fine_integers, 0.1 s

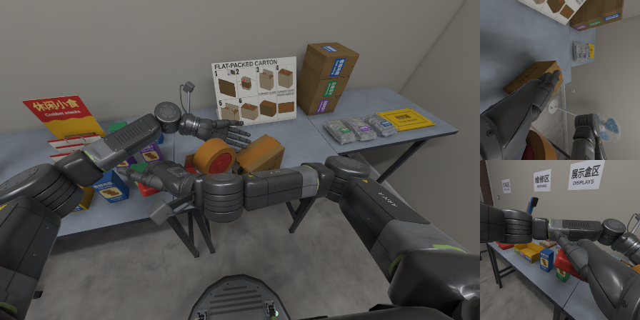R 331 188 1009, 1 69 -73, 82 41 40, 0, tips 64 97 79, 21 39 78, 5 39 74, -12 38 70, -29 46 70. L 490 -63 1029, -55 -83 8, -56 43 71, 30, tips 55 -104 74, 27 -143 97, 4 -154 102, -18 -145 97, -39 -122 84. Base. Head -6 46. Camera 94 -7 1373, 66 -7 -75, -11 -99 1
33138,18830,100874,-12312,-23450,-9391,0,6407,9684,7920,2127,3916,7825,478,3852,7415,-1183,3758,6978,-2908,4603,6973,49019,-6324,102908,11604,-9468,1604,2962,5524,-10397,7426,2683,-14340,9700,431,-15377,10208,-1760,-14451,9721,-3950,-12247,8442,0,0,0,-1059,8014

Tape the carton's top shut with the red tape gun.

33200,18746,100953,-12371,-23663,-9267,0,6511,9533,7956,2142,3893,7541,487,3910,6980,-1185,3830,6713,-2918,4639,6950,48921,-6203,102056,11678,-9341,1398,2921,5590,-10430,7391,2704,-14304,9712,417,-15362,10225,-2422,-14625,9446,-4551,-12739,7842,11,2,-1,-1064,8014
